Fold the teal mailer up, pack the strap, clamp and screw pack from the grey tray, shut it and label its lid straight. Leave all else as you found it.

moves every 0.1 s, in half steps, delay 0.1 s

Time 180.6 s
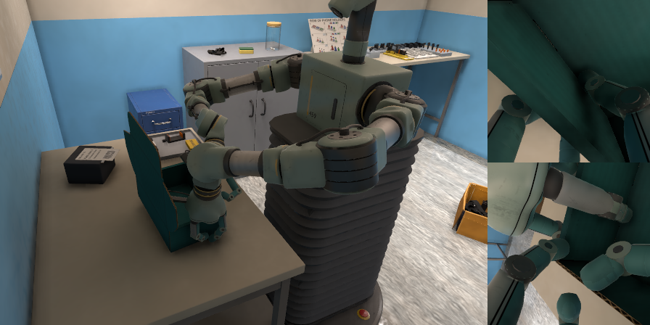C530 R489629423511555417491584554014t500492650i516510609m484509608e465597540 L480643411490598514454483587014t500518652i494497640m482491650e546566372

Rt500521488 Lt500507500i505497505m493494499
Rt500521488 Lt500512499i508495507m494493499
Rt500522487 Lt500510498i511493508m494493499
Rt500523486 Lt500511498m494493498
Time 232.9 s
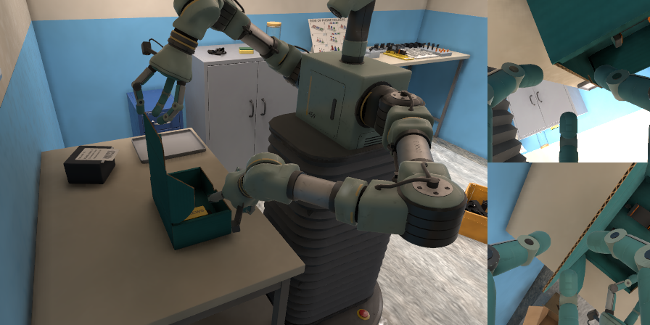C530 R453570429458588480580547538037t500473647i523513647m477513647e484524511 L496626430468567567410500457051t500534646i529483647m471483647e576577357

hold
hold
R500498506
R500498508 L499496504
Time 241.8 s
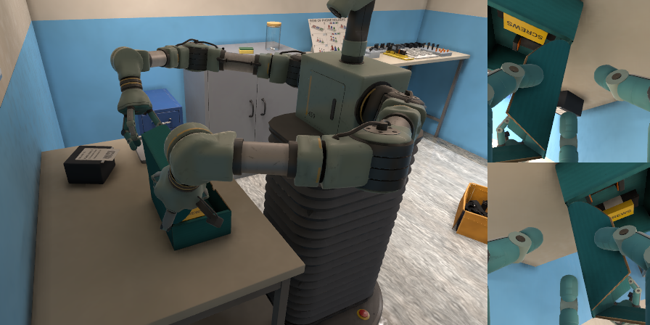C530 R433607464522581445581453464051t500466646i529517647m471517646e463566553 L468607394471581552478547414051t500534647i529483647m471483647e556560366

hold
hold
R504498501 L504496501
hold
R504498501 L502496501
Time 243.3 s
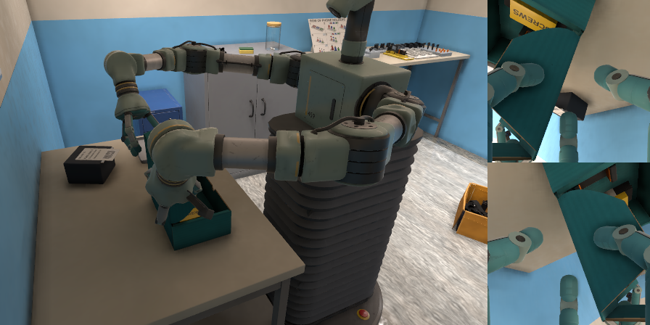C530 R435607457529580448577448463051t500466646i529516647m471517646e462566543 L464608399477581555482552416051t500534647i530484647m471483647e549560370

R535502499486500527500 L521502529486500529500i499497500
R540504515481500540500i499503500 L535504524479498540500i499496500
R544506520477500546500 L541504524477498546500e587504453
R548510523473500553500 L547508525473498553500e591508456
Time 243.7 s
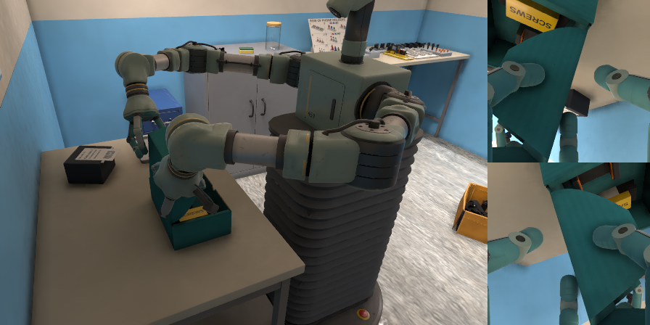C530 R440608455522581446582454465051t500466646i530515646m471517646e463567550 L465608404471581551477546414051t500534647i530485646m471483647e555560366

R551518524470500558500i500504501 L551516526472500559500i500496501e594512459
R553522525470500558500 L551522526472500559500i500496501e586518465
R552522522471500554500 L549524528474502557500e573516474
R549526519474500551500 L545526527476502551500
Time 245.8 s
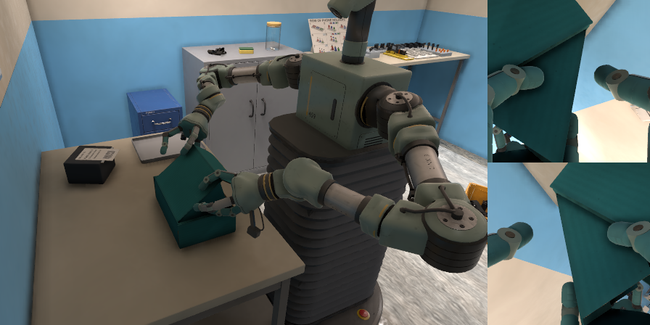C530 R457617466465543417594520471072t500457647i538524647m463523646e475594585 L482619414413543523466479408051t500534647i528483647m470483647e588590356

R536390520533516478500i498497500e464372457 Li504498501
R551398495551524466500i496495500m501497500
R568422464565528459500i496496500 Li503498500
R579444438572532455500
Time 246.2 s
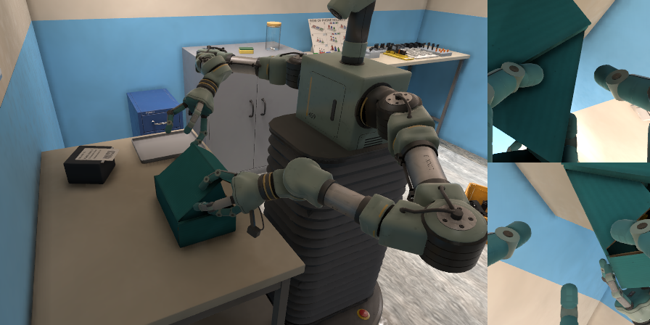C530 R462601470465561429593514466076t500455646i541524646m460523646e471577583 L482619414412542523466479408052t500534647i530483647m470482647e588590356

R582470419575532454500 Lm504499499
R575490406574534456500 L502500494
R558518400572534455500 L513492483i502498500m504500499
R539540403567532460500 L521474468
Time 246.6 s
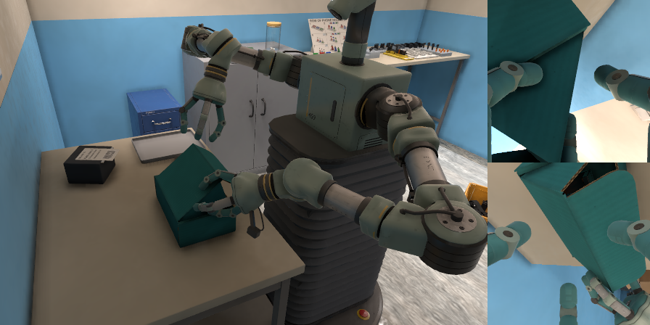C530 R473597460473588462589508455074t500455646i539523646m461522646e465553548 L482619414412542523466479408053t500534647i531484647m470481647e588590356

R518564418545522471500 L517442451i500498500m504501499
R502572438 L497420443497502497500i498500500
R494556467505504495500 L454426446483512485500i498501500m502501499
L415448461468522471500m499501500
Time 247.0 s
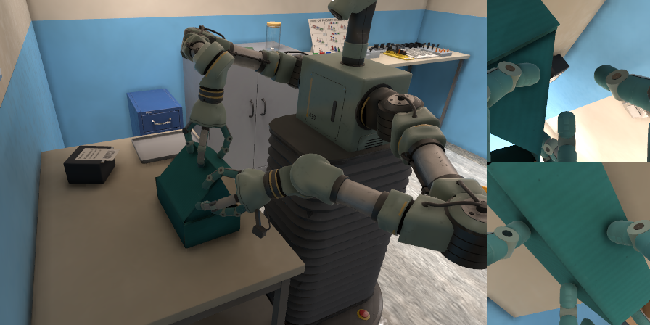C530 R478607445488599494583507445075t500455646i540523646m461522646e469550519 L484611405413543523466479409052t500534647i531482647m473482646e594585354

L385480480457530459500i499501500m498501500
L374506499452534454500m497501501
Ri498499500 L375524525451536452500
L382532547449536451500
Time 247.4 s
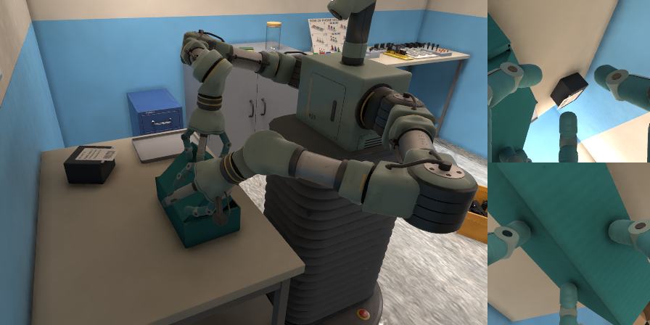C530 R478609444488599494583507445075t500455646i541523646m461522646e469552517 L466609401429566523446469422051t500534647i530483647m471483647e576570357

Ri497499500 L395534573449536451500
L411538594448536453500
L432548606452532456500
Ri496499500 L451560607458528462500
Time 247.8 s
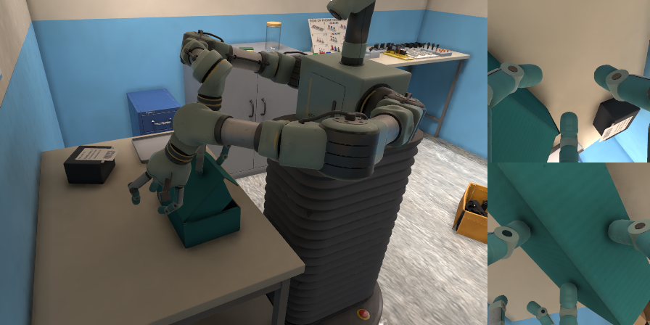C530 R478610444488599494583507445075t500455646i540523646m461522646e469552517 L450616412454588514423469444052t500534647i530483647m471483647e545559373

L475576586471518476500
L492582562485510488500
Ri497498500 L504564532
Ri497497501
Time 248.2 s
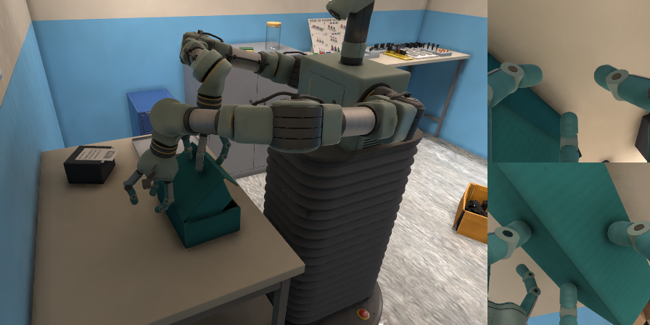C530 R478609445488599494583507445074t500455646i539524646m461522646e469552517 L446628425468595503414473458052t500534647i530483647m471483647e527558392

Rt500501501
hold
hold
hold
R513502506493496512500i498498499 L506498500500498500500
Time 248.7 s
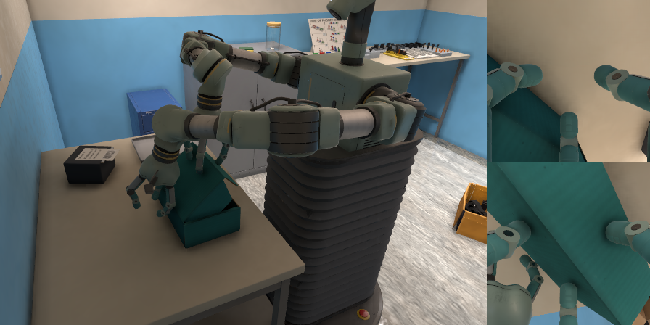C530 R478609445488599494583507445074t500455647i538522648m461522646e469552517 L446631426468595503414472458052t500534647i530483647m471483647e526561392

R522508510486492527500t500501499 L511498499500496500500
R518518509479492538500 L515498498500494500500
R505526503480496536500 L517496498500494500500
R488532493488498520500i501500500
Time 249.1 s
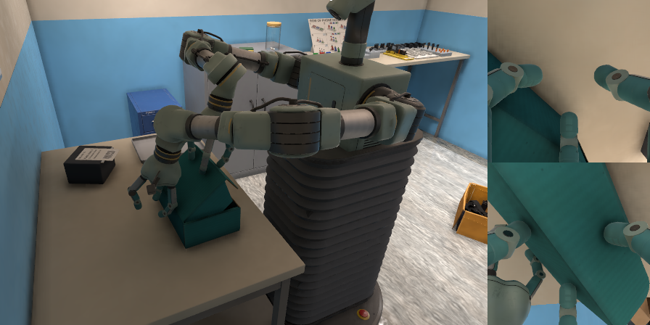C530 R479611445474596486583515447072t500455647i537521647m460522646e469552518 L447631426468595503415472456052t500534647i530483647m471483647e527561392

R476536487497500503500
R484536491500500500500 L502498501500498500500
R500534500497500505500i501501500
R514532508
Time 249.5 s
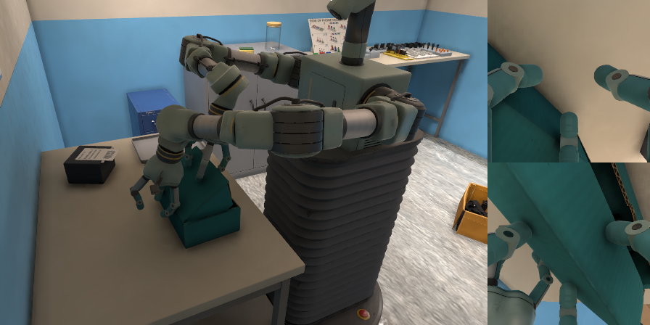C530 R477617444469594483583517446073t500456646i539522646m460522646e468556518 L448631426468595502415473454051t500534647i530483647m471483647e527560391

R520530512499500504500m501501500
R525524515507500489500
R529518516515500475500i497499500m502502501
R525516513521500460500m503502501
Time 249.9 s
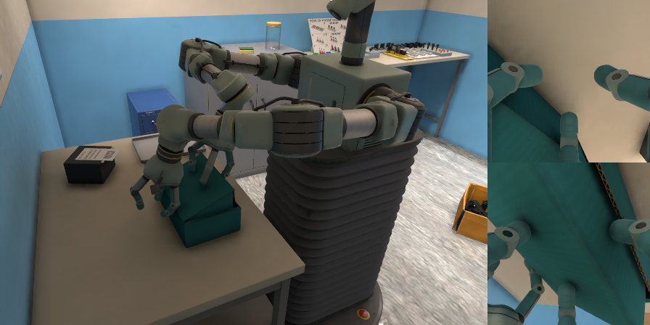C530 R479621445467593482582519446076t500455646i541524647m459521646e467558518 L448631426468595502415473454051t500534647i530483647m471483647e527560391

R516518509525500455500i498499500
R509522505524500457500t500504500i495497499m508498499
R505522503520500464500t500499500i499500500m503501500
R503520503513500475500
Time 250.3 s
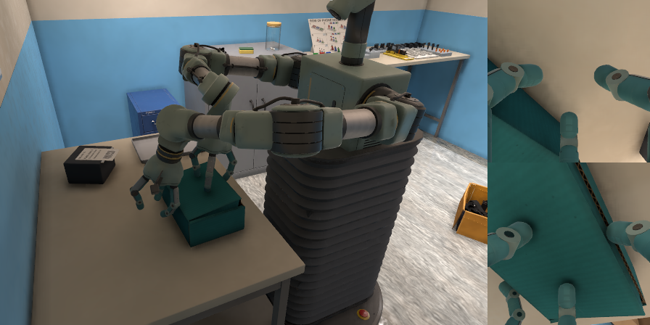C530 R482624447491599495585505448072t500457646i538522646m459521647e467562517 L448631426468595502415473454051t500534647i530483647m471483647e527560391

R503516503509500484500t500498500i501501500m502502500
Ri501500500m503502500
R504506501m503503500
hold
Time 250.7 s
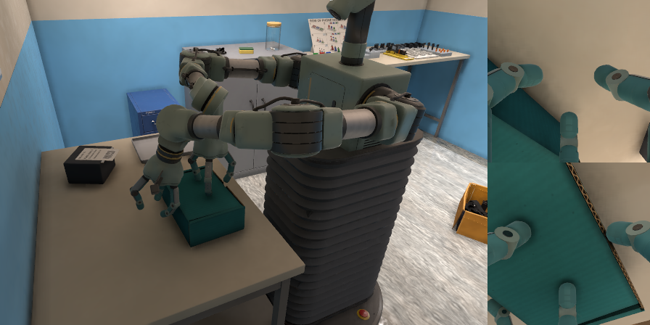C530 R483627447500600499585500448074t500455646i538523646m460522646e467565516 L448631426468595502415473454051t500534647i530483647m471483647e527560391

Rm503502500
Rm503502500
hold
R498484506t500508500i493496500m508497500 L505484497t500492500i493504500m508504500
R491450510t500512500i490494500m510494500 L506456491t500497499i497502499m504502499
R464418527503494505500t500512500i490494500m510494500 L520428480501500498500t500488496i485509494m516509494
R429398549506486516500t500510500i490494500m509494500 L542414468499500496500t500496500i496502500m505503500
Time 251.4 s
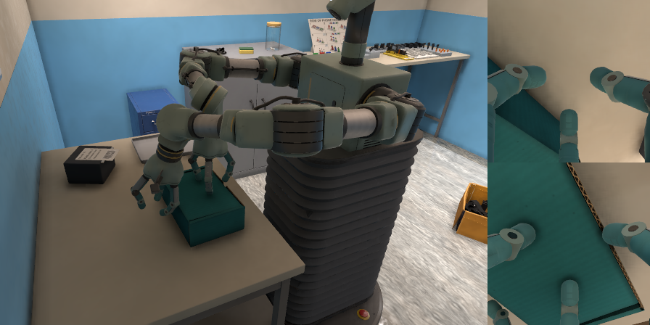C530 R482626447500600499585500448066t500459646i536521647m465522646e467564516 L448630426468595502415473454044t500530647i527485647m474485647e528559390

R395408575508474531500t500510497i486492496m513492496 L566418456499500487500t500498501
R372432592511466542500t500502500i498499500m501499500 L582430448497500479500t500500502i501499503m499499502
R359458601514460549500t500504499i495497498m504497499 L592446444498498470500t500499500i498501500m503501499
R352480605515458554500t500512496i486492494m513492494 L598460444499498467500t500488495i484509492m516509492
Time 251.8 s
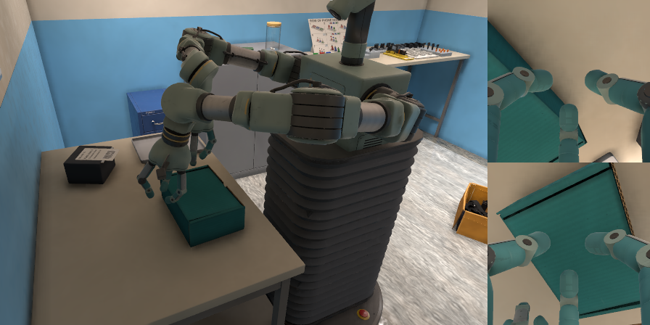C530 R467611457486599502590513458035t500473645i521512645m478513644e467550526 L457616419473596502414477454032t500525646i522488646m480489646e535550385

R348496604516456556500t500501500i497498500m502498500 L602470443499498465500t500498500i498501500m500500501
R346510602516456556500t500495502i506504503m495503503 L604476443499500465500t500496499i494503498m505503498
R348526594515458554500i510506504 L588482451498500470500t500504503i506496504m492496504
R347544585514462549500 L556488469499500481500t500503502
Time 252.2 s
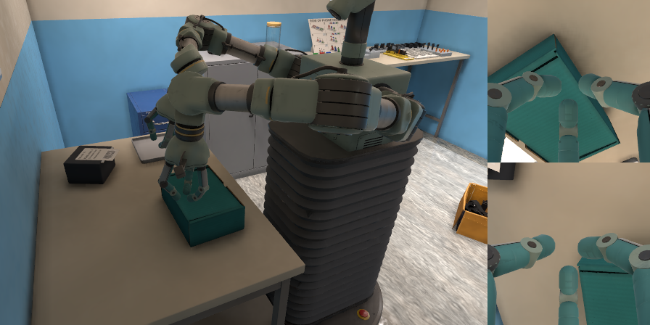C530 R442609474457590503588543482028t500476645i518510645m481511644e467545542 L473611409492600501412493454018t500519645i514492644m486492644e543544381

R360562568510470538500
R377576548
R412570528 L502498501
R451546512 Li501500500
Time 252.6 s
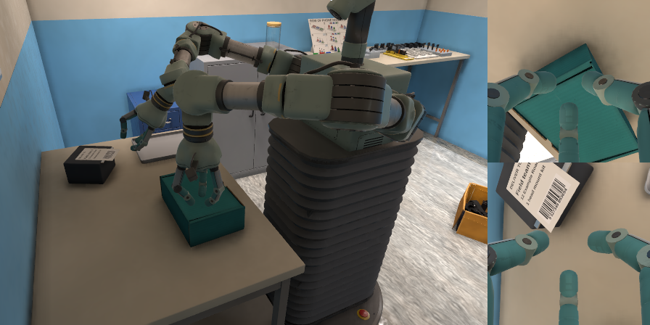C530 R417617486437578499578563502039t500472646i524514646m476514647e466552554 L480610405500600501411500454027t500522647i518489647m481490647e546542379

R482518504
R500502500499500502500
R502496499
hold
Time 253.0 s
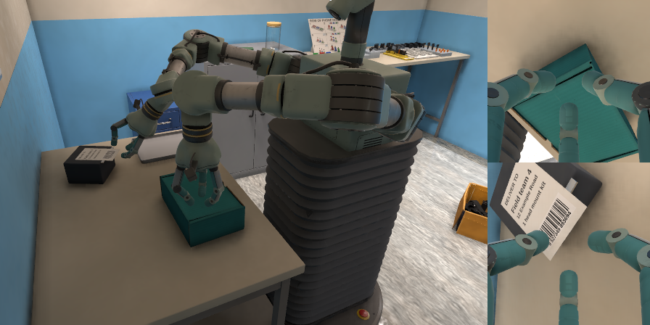C530 R411623488436577499577564502039t500472646i524514646m476514647e464558554 L480610405500600500411500454027t500522647i519489647m481489647e546542379

R498500499
R484516500
R469534500499502502500
R461540500499504502500
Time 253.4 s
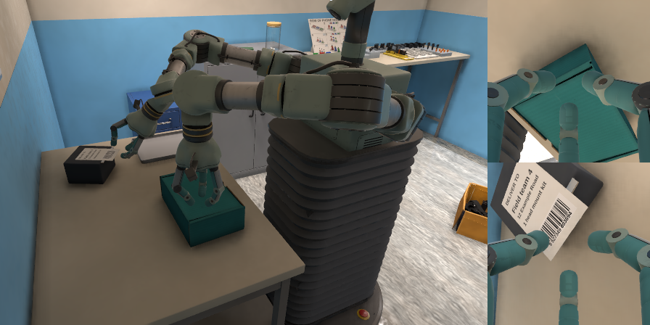C530 R410624487436577499577564502039t500472646i524514646m476514647e464558554 L480610405500600500411500454027t500522647i519489647m481489647e546542379

R463536498
R477520500
R490508499
hold
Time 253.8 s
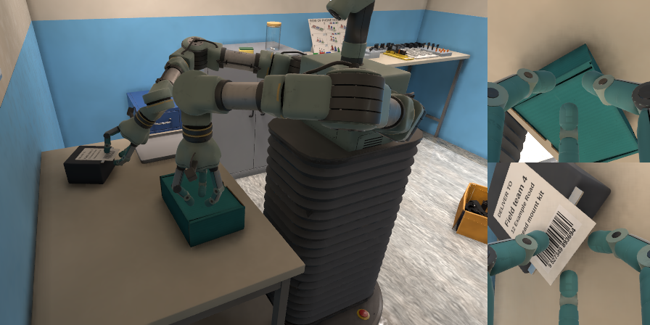C530 R404630487436576500576564501039t500472646i524514646m476514647e463563552 L480610405500600500411500454027t500522647i519489647m481489647e546542379

R502496501
hold
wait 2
Rt500504500i497498500m504498500
R500498500i496498500m505497500
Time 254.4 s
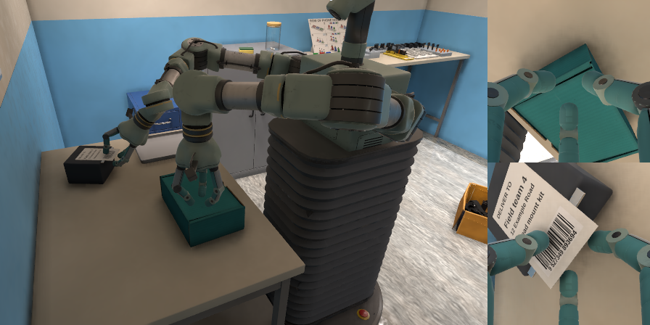C530 R403631487435576499576565501039t500472646i524514646m476514647e463564551 L480610405500600500411500454027t500522647i519489647m481489647e546542379

Rt500504500
R498496501t500504500i496498500m505497499
Rt500504500i496498500m505497499
R499492502t500499500i496498500m504497500
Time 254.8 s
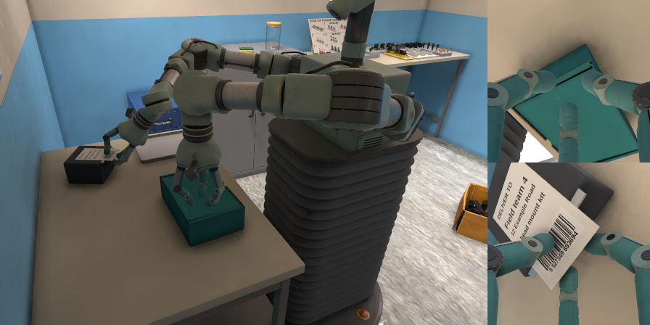C530 R403631487435576499576565501028t500477646i519511646m482511646e463564551 L480610405500600500411500454027t500522647i519489647m481489647e546542379

R500492500t500498500i496498500m504498500
R500490500i496498500m504498500
R500490500i496497500m504498500
R502490501i496497500m504498500
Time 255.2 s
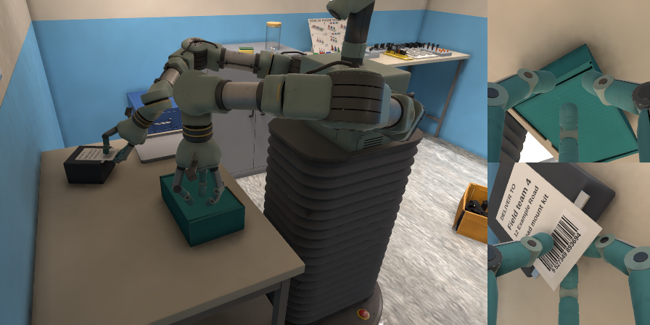C530 R402630487435576499576565501023t500476646i515509646m486508646e463564551 L480610405500600500411500454027t500522647i519489647m481489647e546542379

R502492501i496497500m504498500
R499492502i496498500m504498500
Ri496498500m504497500
R499494502i496498500m504497500
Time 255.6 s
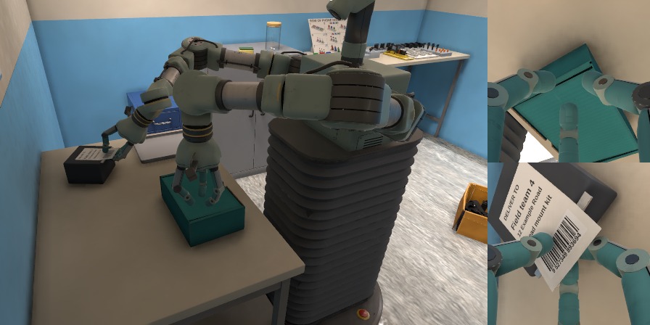C530 R402629487435576499576565501016t500476646i511506647m490506647e463563551 L480610405500600500411500454027t500522647i519489647m481489647e546542379

Ri496497500m504497500
R500494500i496497500m504498500
R498486499t500501500i498499499m502499499
R496478501t500506499i493497496m507497496
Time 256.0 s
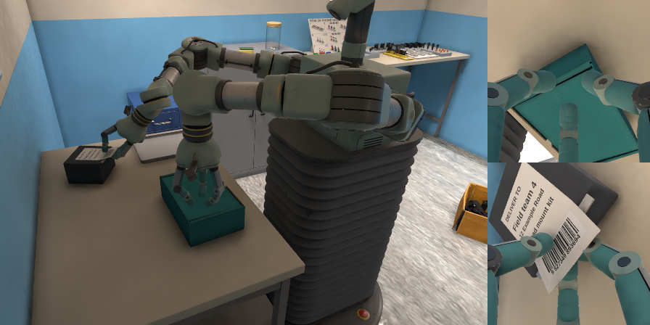C530 R402629487435576499576565501010t500476646i507504647m494503647e463563551 L480610405500600500411500454027t500522647i519489647m481489647e546542379

R490464499t500505500i496499499m503499499
R485452500t500504500
R479438501t500504501
R479428501t500504500e506464487
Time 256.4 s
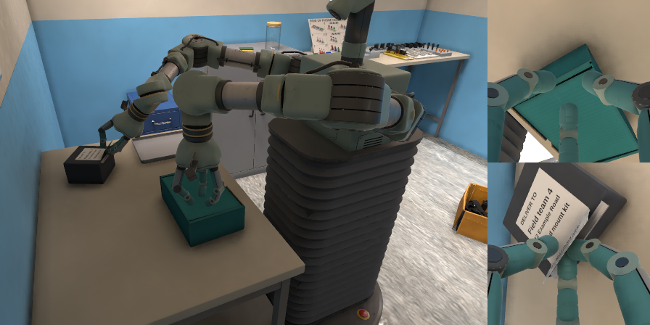C530 R400623487435576499576565501006t500481646i507503648m494502647e464561551 L480610405500600500411500454027t500522647i519489647m481489647e546542379

R483418502t500505500i497499499m503500499
R495406497t500502499i496498498m505498497
R535400478t500506497i490495494m511495494
R578398455500498500500t500509496i485492491m515492491
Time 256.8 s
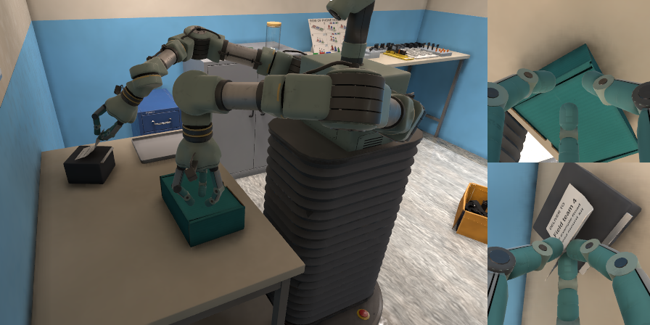C530 R397610487435576499576565501002t500486646i506502648m494502647e465554551 L480610405500600500411500454027t500522647i519489647m481489647e546542379

R623416436500492500500t500510495i483492489m517491489
R649440430500484500500t500508496
R663468432500476500500i484493490m517493490
R669486436500470500500
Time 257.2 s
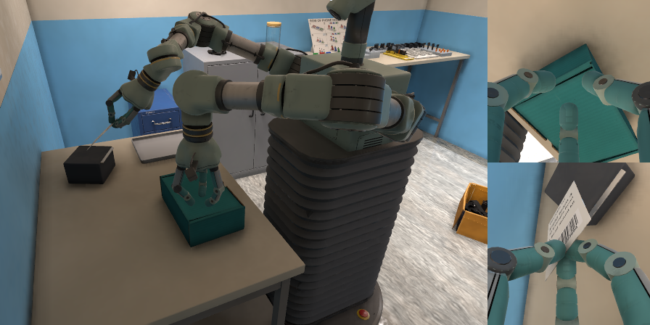C530 R416597477435576496576565504000t500488645i505501647m495500647e468543548 L480610405500600500411500454027t500522647i519489647m481489647e546542379

R670500438501466498500
R670508438501464498500
R669514434501462498500e509480444
R666518429500462500500
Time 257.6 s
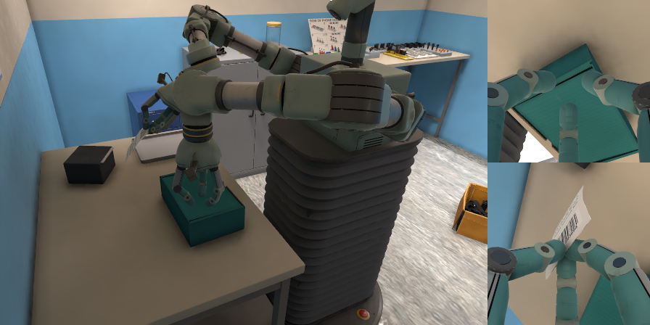C530 R443597466437576484574565519000t500488645i506501647m495500647e470538545 L480610405500600500411500454027t500522647i519489647m481489647e546542379

R659522416500462500500
R649528409500466500500
R623532405501476498500
R595532410
